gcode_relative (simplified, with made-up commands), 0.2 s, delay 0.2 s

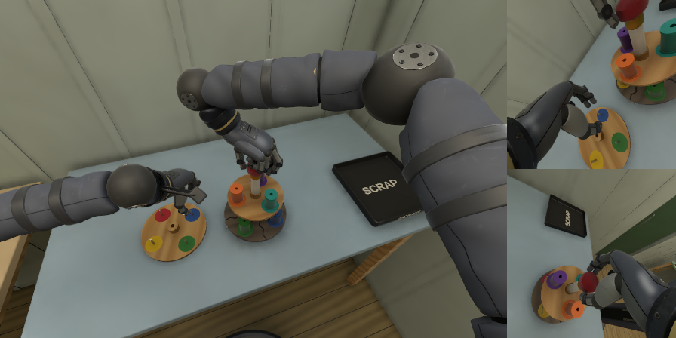R 496 -7 231, 0 0 -100, -19 -98 0, 46, tips 15 16 125, 24 76 126, 7 77 125, -10 40 66, -22 39 60. L 455 165 141, 0 0 -100, -98 17 0, 38, tips 15 -20 124, 24 -73 125, 6 -73 125, -10 -40 66, -22 -39 60. Base. Head 0 48. Camera 129 0 630, 67 0 -74, 0 -100 0

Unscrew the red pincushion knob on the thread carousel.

T1 G91 G1 X-0.9 Y0.4 Z0.1 A0.1 B0.0 C4.2 S40.9
T1 M100 (thumb) 0.3 -1.3 0.1
T1 M100 (index) 0.3 1.6 0.0
T1 M100 (middle) 0.0 -2.5 1.0
T2 G91 G1 X0.0 Y0.0 Z0.0 A0.0 B0.0 C0.0 S37.4
